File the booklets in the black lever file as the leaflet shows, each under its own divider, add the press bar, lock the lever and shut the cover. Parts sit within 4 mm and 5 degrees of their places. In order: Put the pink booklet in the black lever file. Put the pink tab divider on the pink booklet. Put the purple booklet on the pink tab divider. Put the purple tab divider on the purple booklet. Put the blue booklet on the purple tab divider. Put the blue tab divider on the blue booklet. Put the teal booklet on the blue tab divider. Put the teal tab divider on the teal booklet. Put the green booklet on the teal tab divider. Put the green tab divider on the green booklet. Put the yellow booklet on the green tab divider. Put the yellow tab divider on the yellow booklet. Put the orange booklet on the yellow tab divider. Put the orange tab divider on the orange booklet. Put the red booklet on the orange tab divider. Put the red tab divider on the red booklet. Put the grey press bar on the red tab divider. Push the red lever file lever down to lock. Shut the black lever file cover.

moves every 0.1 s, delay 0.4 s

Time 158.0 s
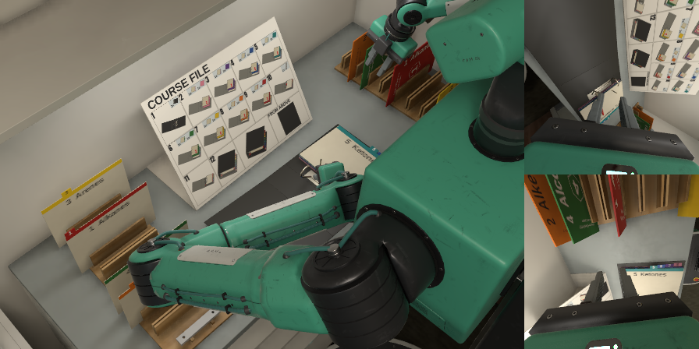C553 R571762537480597512567522429030e669678507 L530771448480571568479430568029e458730373

R506498524503500489500 L498498493503496499500
R504499510
R502499501502500498500
hold
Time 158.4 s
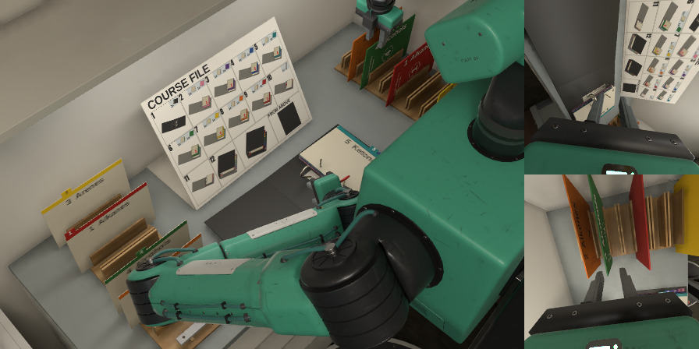C553 R575761561514598516570502428030e650679516 L527770443473564572468424556029e458735365

hold
R501510500
R502520501
R504525501
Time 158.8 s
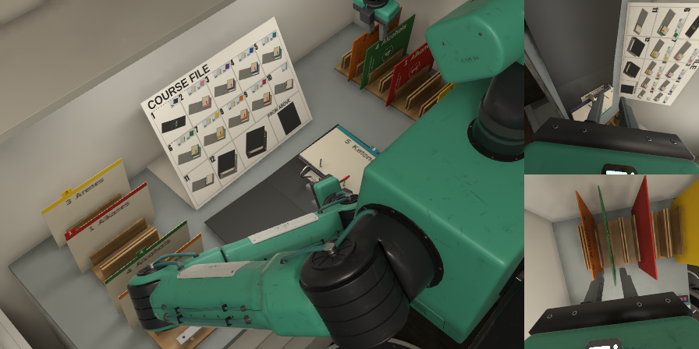C553 R576761563518597518570500429030e647679517 L527769442473564572466423555029e458735364

R504524502501500501489
R503521502
R503517501500500500476e492504502
R502509500500500500500
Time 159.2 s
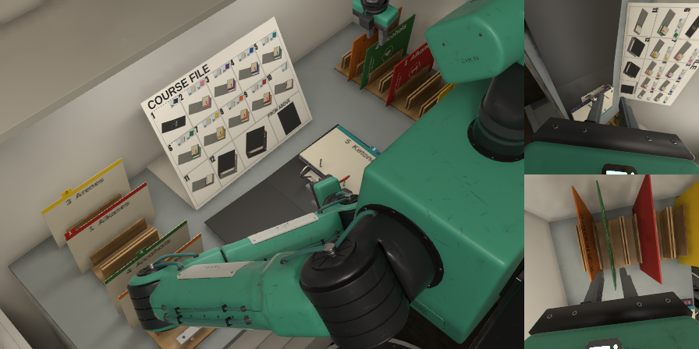C553 R577768564519597518570500429030e646681517 L527770442473564572466423555029e458735364

hold
hold
hold
hold
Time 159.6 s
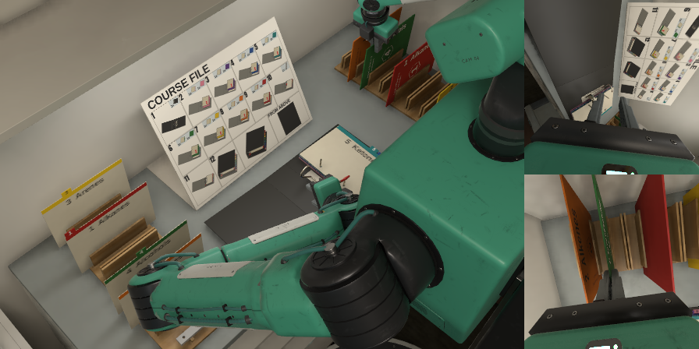C553 R578774565518597518570500428003e644683517 L527769442473564572466423555029e458735364

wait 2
R500500499
R501486499501500501500
R502468497502500502500
R504451494505500504500
R507444490509500508500 L500499497
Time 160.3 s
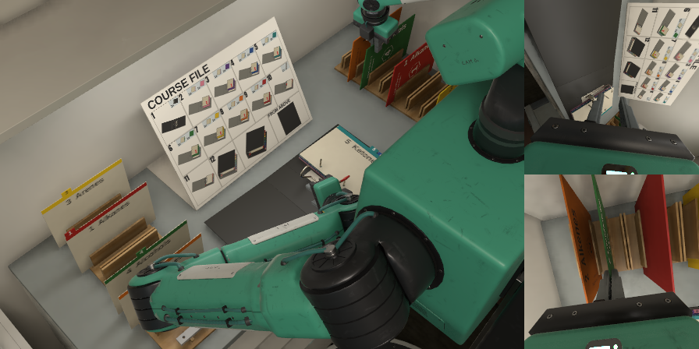C553 R578774565518597518570500428002e644683517 L527770442473564572466423555029e458735364

R512449486514500513500
R517456482517500517500
R519459480519500520500
R517460477518501519500
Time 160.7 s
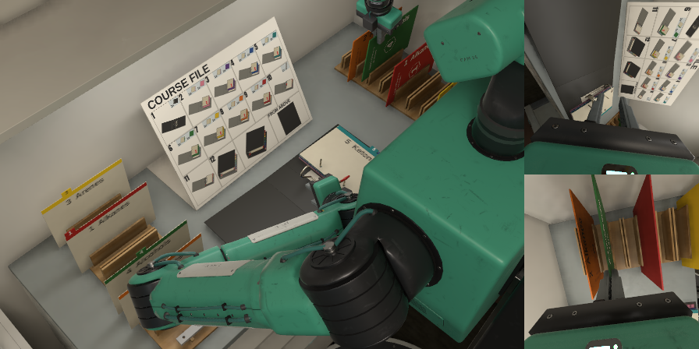C553 R579764565516597521570504428002e650679516 L527770443473564572466423555029e458735364

R508465467510506511500
R497472457501512503500
R486481452492517496500
R481488450486519491500e461500530
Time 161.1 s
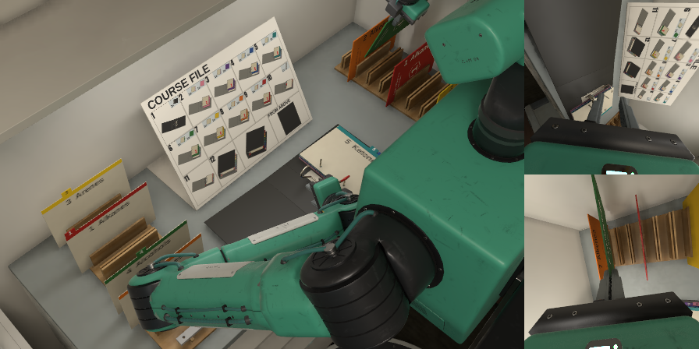C553 R586742557491588547563541434002e680673499 L527770442473564572466423555029e458735364

R481492453482520490500e453497533
R483493456482520491500
R486495460481521492500
R488498466481521494500 L502499498502500500500
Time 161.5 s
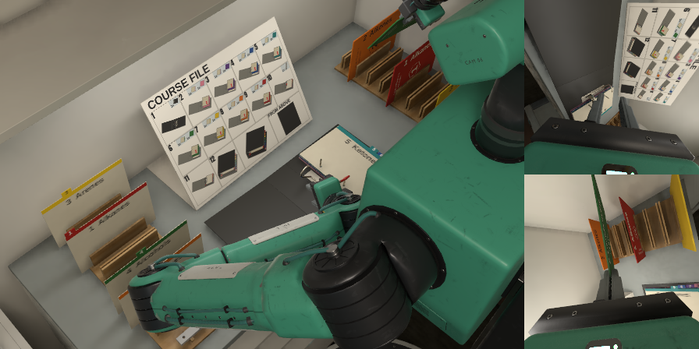C553 R584732539497588547548542423002e675673503 L527770442472564572466423555029e458735364

R490501474481521496500 L508501500506500499500
R492503479481522498500 L515504503511499497500
R493505483481522499500 L523507507517498494500
R492505484481522500500 L530509508523498493500e523524495
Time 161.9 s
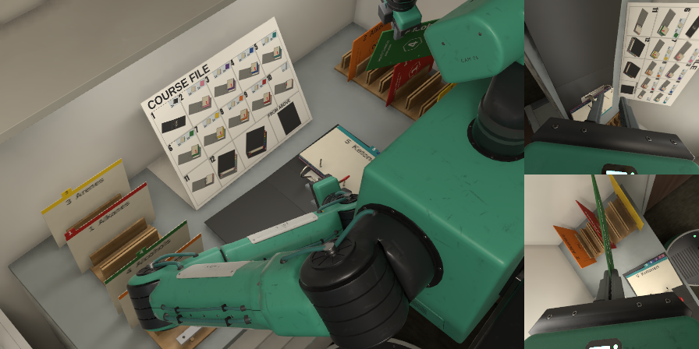C553 R578730524516596524529518406002e662672511 L527770442473564572466423555029e458735364

R491504485482521501500 L533510508526498493500e527525496
R491506485482522501500 L535510508527498492500e531526497
R490511487484522503500 L534509507526498492500e534525498
R488516489485523504500 L534509507526499492500e537523502
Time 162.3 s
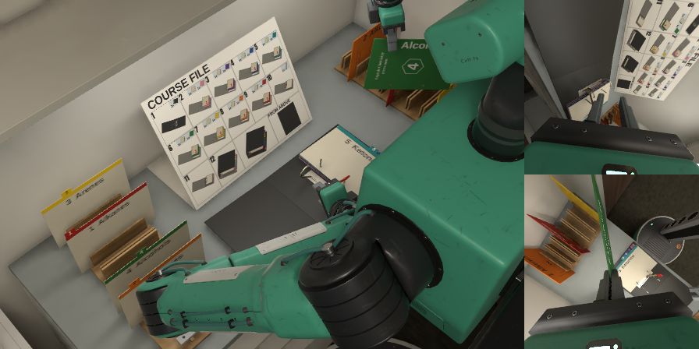C553 R574732516521597491499491400002e656673514 L532772444474554580462418542029e463741362

R486521492487524506500 L534509507527499492500e539520506
R485525494489525508500 L534510506527498492500e543519509
R485527495490525509500 L534509505526498492500e547517512
R484527495490524508500 L531508505524499492500e547513513
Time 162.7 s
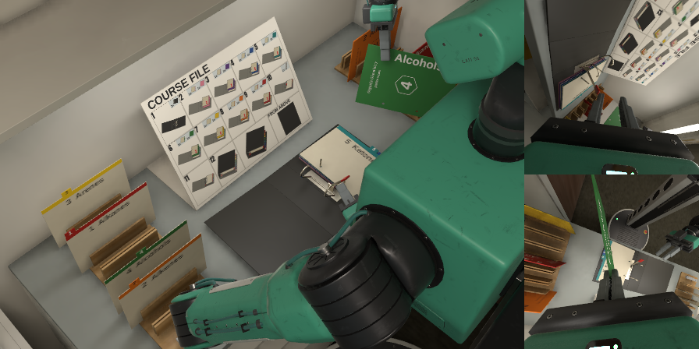C553 R570735510511591461469466411002e655676514 L546776448475523594452413509029e476752361

R481531494491522507500 L524505507520499493500e541508514
R478535494493518506500 L516502510515499495500
R479535493496510504500 L505497516509499498500
R482530494499504502500 L497494519503500499500
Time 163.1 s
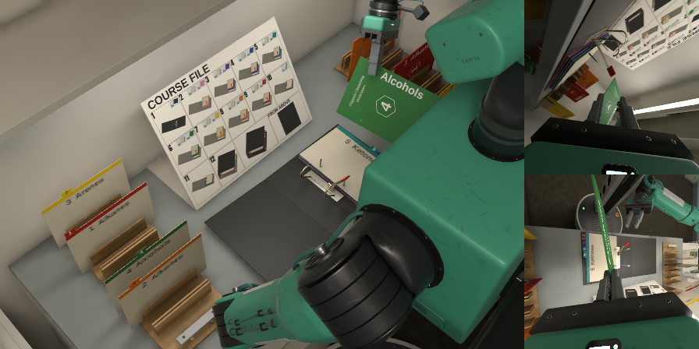C553 R563747508481581445444445438002e660680511 L562781452473485595441424471029e499761365

R489517495 L495495513
hold
L500499499
hold
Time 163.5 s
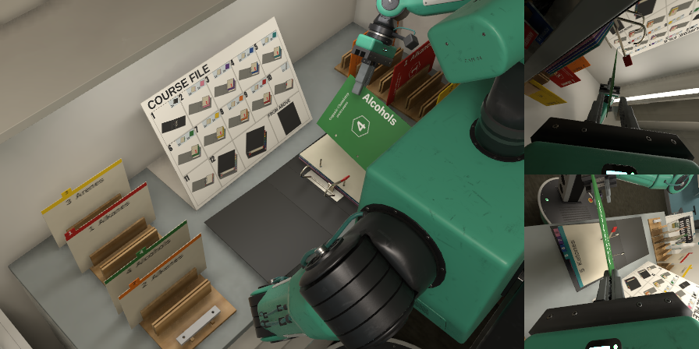C553 R556760506464574444436436457002e658685512 L568782456470469590438435457029e508762370

L500499499
hold
R499499499
hold
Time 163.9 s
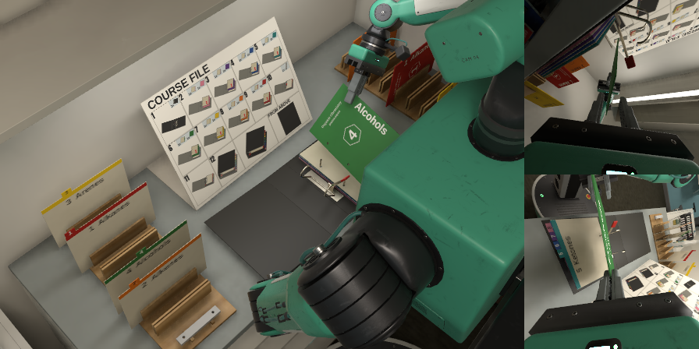C553 R553764506463574444436436457002e656687512 L567781460471469591437435458029e508761371

hold
hold
L495497511501500500500
L490494523501499500492
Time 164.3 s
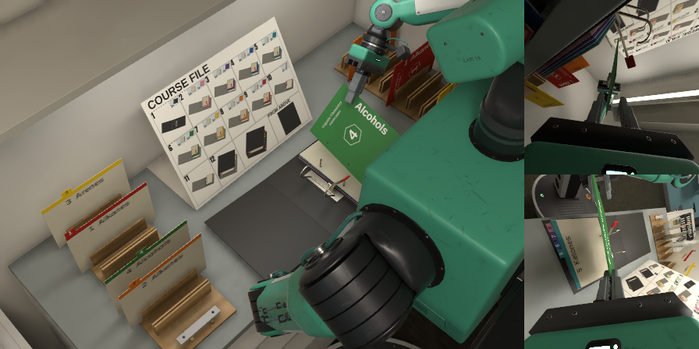C553 R553764506463574444437436457002e656687512 L566781460471470591437435458029e507761371

L489492528
L491491524500500500479
L495494513
Le498496507
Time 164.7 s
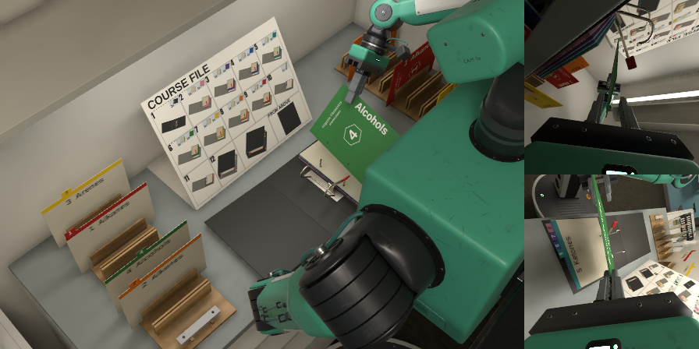C553 R553764505463574444437436457002e656687512 L565780463471469590437435457029e507761372

hold
hold
hold
hold
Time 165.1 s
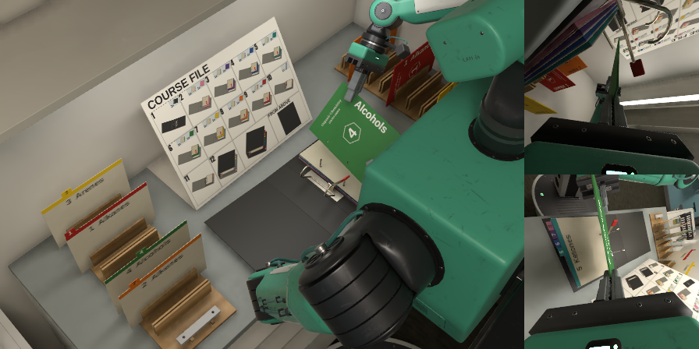C553 R553764507463574445437436457002e656687512 L563778471470468590437435457002e507758377

hold
R500501494499499499528
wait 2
L500498499
hold
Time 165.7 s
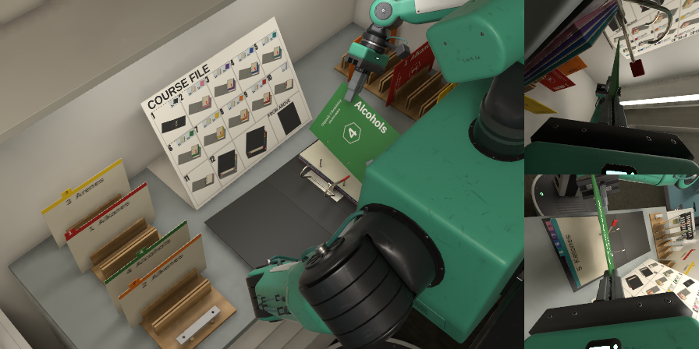C553 R553764507462574445437436457002e656687512 L562778471470468590437435457002e507758377

hold
R501497500500500500540 L501500498
R505488507500500500540 L505504497498499504500
R509480512501500500540 L509509497494498509500
R506483503506497496540e502489501 L509512498490497514500
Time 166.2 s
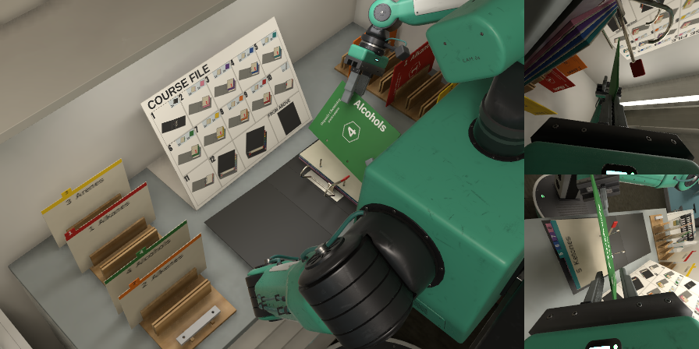C553 R553765505464574444436436457030e655687512 L562778472470469590437435457002e507758378

R499492489511494492540e492490505 L506513499487496517500
R490502475515492489500 L502512500485495519500
R485510467517491487500 L500512501484494519500
R483514464518490487500 L500512501483494520500
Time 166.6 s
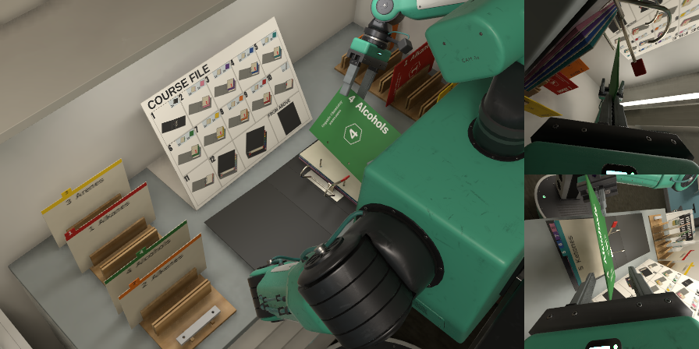C553 R555761509463574444436436457070e657686512 L564780471471471591442430459002e508759377

R484515465517491487500 L501512501484495519500e503499503
R483522467514493490500 L500513500484496518500e502499504
R482529471509495494500 L499511499486497516500
R485529478504497497500 L498510498489498513500
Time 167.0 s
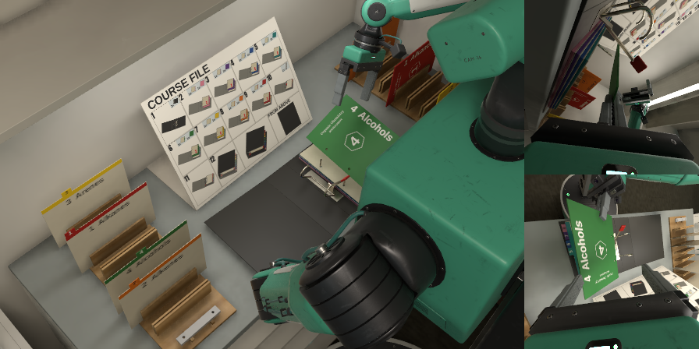C553 R552761500481588457434456439110e650683515 L566786472470483594466410473002e509759376

R489523485e477510501 L499507497493499509500
R494512492e488505500 L499503497497500505500
L500500498
L500499499500500500500
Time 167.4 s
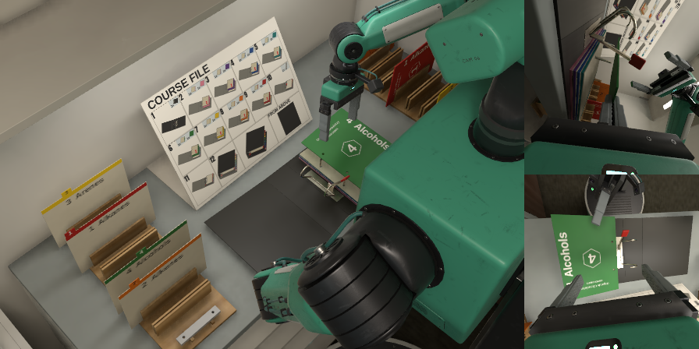C553 R543772486499597475437480425110e628689519 L565792472467498594495400496002e510759377

hold
hold
hold
hold
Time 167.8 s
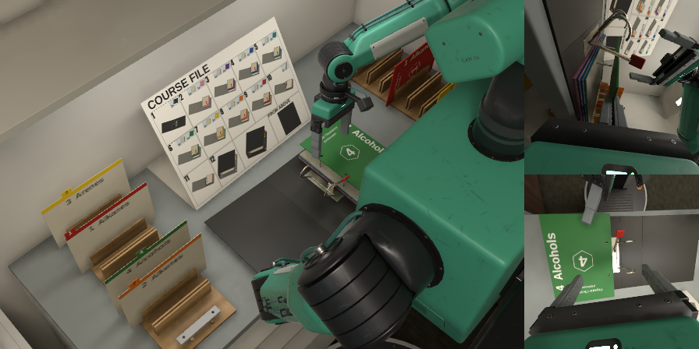C553 R541777484500597476437481425110e625690520 L565794472467501594501400501002e510759377

R501499498
hold
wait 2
L499499498
L499500497500500501500
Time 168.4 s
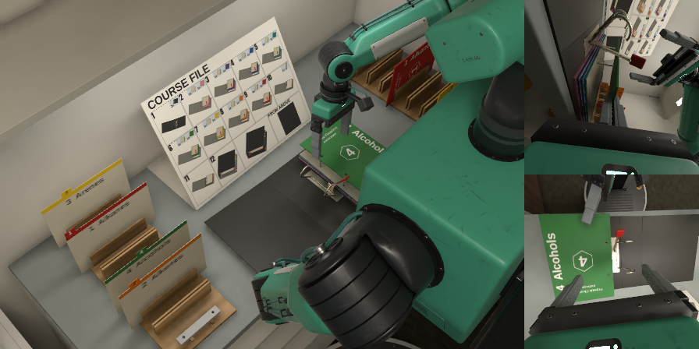C553 R541777484500597475437481425110e625690519 L565794472467501594501400501002e510759377

L499500497499500500500
L500501498498500498500
L500502499496500496500
L500502499496500495500
L500501499497500497500
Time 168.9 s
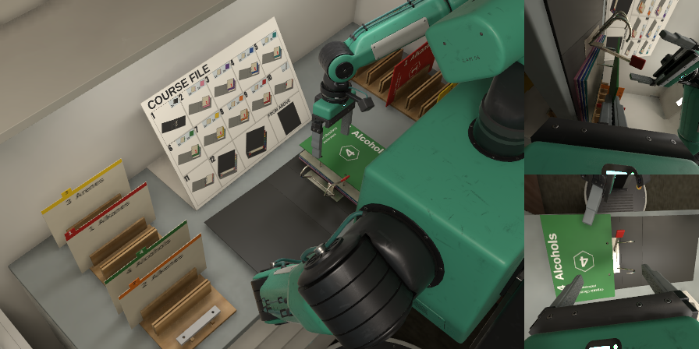C553 R541777484500597475437481425110e625690519 L565794471467501594501400502002e509759376

hold
L500499498
hold
hold
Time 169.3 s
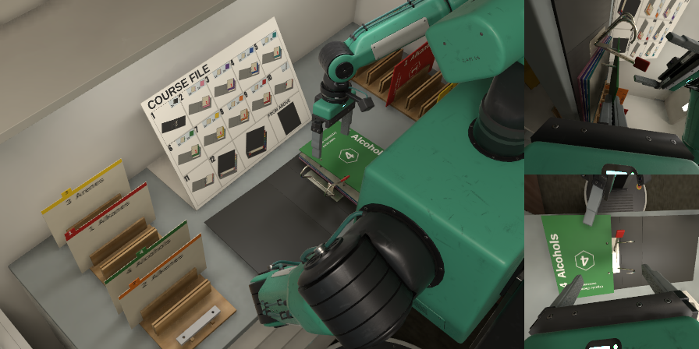C553 R541777484500597475437481425110e625690519 L565795471467509594495400508002e508759375

L500499499
L500502499
L500507499
L500508499500500500515
L500504499500500500506
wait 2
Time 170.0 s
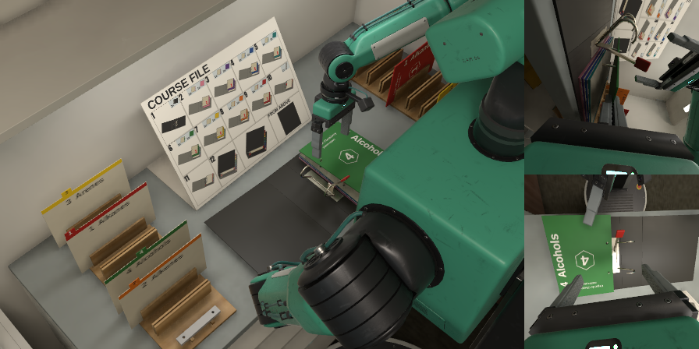C553 R541777484500597475437481425110e625690519 L565796471467509594496400508002e509760375

hold
hold
R501498499502498501460 L503497492
R503498500504495502460 L507495481e498502495
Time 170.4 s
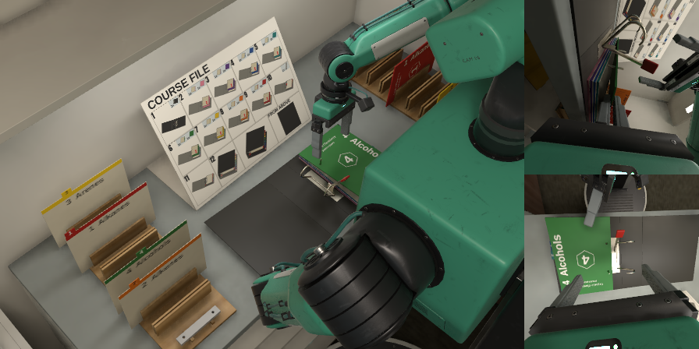C553 R541777484500597475437481425110e625690519 L565798471467509594496400508006e510760375

R506498501506491503460 L510493472500500500504
R508497502508487504460 L510490469
R510497504510484505462 L504488473498499498520
R511497504511482506500 L495488481495498494500
R511497505511481506500 L484487485490496490500
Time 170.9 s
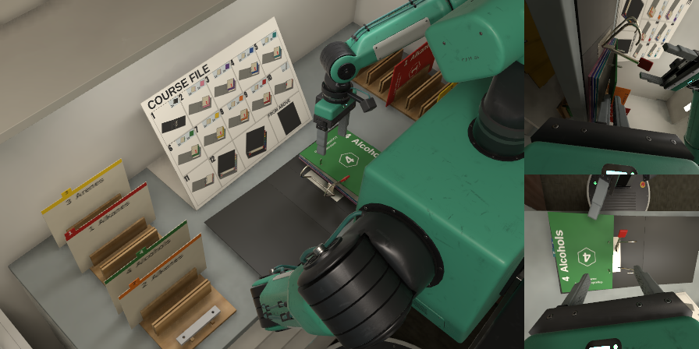C553 R542777484499598479441482421072e626690520 L566797467467509594496400508008e509760374

R510496505511481506500 L477484482485494487500e476499484
R510496504512482506500 L472480478483494484500e473498482
R510497503512482506500 L467478476482493483500e472497479
R510496503512482506500 L460479477482494485500e469495478
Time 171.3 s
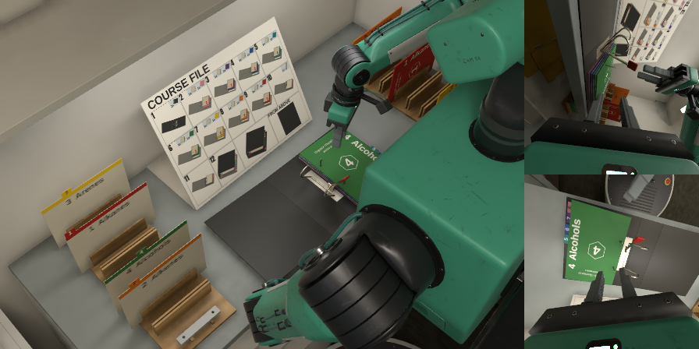C553 R547776487494600494466493406028e631688519 L565792456465520592487402516030e504762366

R510496504511481506500 L452480479484495489500e463490479
R510496504511481506500 L445480481486496491500e459485479
R510496504512482506500 L442481482487496493500e458481479
R510496503512482506500 L443482483488497493500e459479479
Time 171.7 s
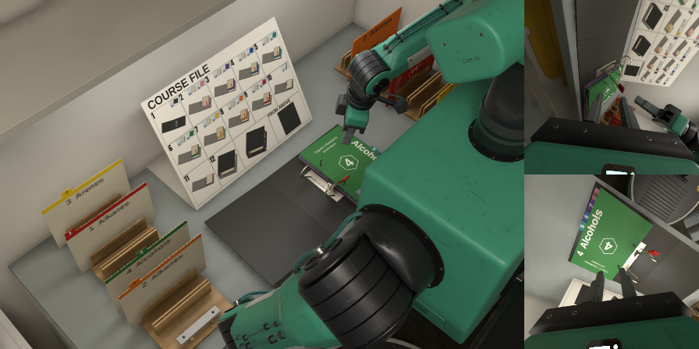C553 R551775489485598509493508401028e638686518 L552783447466551579463415539030e491761357

R510496502511481506500 L442481482488497493500e459476479
R510496503511481506500 L442480482487497493500e460473479
R510495503512481506500 L443480482487497493500e462471479
R509495503512482506500 L444481482487497493500e464469479
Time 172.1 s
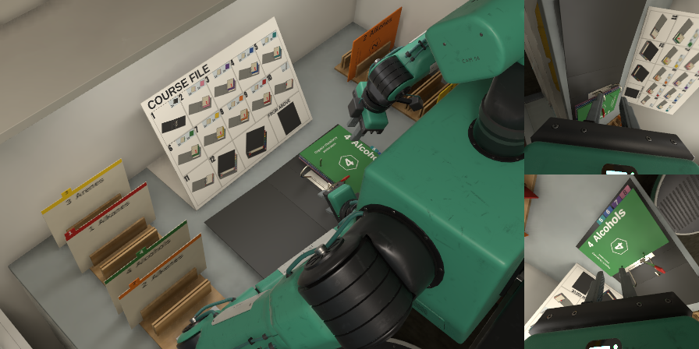C553 R555774491474595518515523404028e645685517 L531776441469567567453428551030e478756350

R509495502511482506500 L443481482487496493500e466467478
R510495502511481507500 L442482481486496493500
R510495501511481507500 L442485481485497494500
R510495501512481506500 L442489481482497494500
